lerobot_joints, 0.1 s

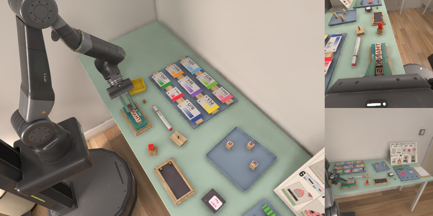R joints -18 39 103 124 -68 139, 423 -23 854, 8 -78 -61, -99 -11 0, 19. Torso joints 390. Base. Camera 378 -638 1651, 17 56 -81, 90 -43 -11
{"j1.pos": -18.2, "j2.pos": 38.7, "j3.pos": 102.6, "j4.pos": 123.6, "j5.pos": -67.8, "j6.pos": 138.5, "grip.pos": 17, "t1.pos": 390.4, "forward.pos": 0.0, "left.pos": 0.0, "turn_left.pos": 0.0}

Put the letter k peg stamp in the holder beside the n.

{"j1.pos": -17.6, "j2.pos": 38.7, "j3.pos": 102.9, "j4.pos": 123.1, "j5.pos": -67.3, "j6.pos": 138.6, "grip.pos": 12, "t1.pos": 390.3, "forward.pos": 0.0, "left.pos": 0.1, "turn_left.pos": 0.0}
